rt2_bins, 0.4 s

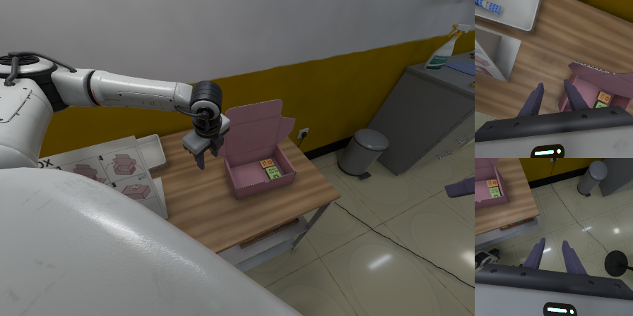R 530 -248 1054, 34 6 -94, 44 -89 10, 44. L 421 329 907, 12 23 -96, 99 -14 9, 53. Base. Head 32 49. Camera 137 41 1359, 56 35 -75, 52 -85 0

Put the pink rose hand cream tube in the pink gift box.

0 128 128 128 128 128 128 167 118 200 135 124 121 175 149 128 128 128 128 128
